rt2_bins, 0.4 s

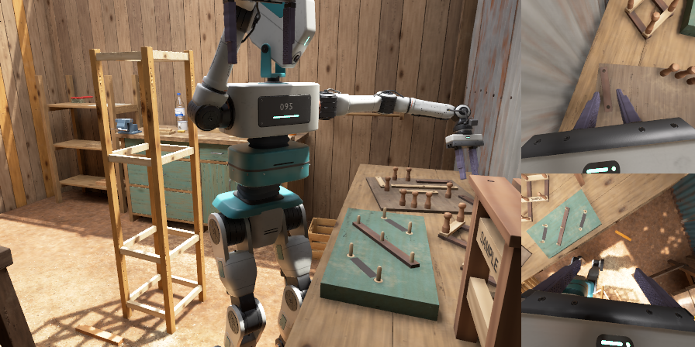R 405 -241 544, 0 0 -100, 0 -100 0, 128. L 353 733 115, 39 -18 -90, -41 -91 1, 40. Base. Camera 1126 -659 515, -83 48 -27, 50 87 -1

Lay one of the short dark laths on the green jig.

0 128 128 128 128 128 128 0 127 134 120 128 128 127 175 128 128 128
